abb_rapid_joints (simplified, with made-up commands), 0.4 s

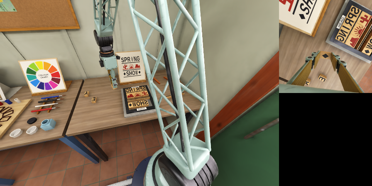R joints -4 24 111 1 44 -88, 704 49 108, 1 1 -100, -100 -2 -1, 49. Torso joints 10. Base. Head -29 43. Camera 53 169 584, 64 -36 -68, -49 -87 0
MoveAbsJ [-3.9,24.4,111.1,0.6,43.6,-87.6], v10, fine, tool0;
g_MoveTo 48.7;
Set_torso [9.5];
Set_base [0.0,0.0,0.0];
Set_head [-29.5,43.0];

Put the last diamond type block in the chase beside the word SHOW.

MoveAbsJ [0.3,19.2,119.8,-0.3,40.9,-86.8], v300, fine, tool0;
g_MoveTo 40.9;
Set_base [0.0,0.1,0.0];
Set_head [-29.3,43.0];
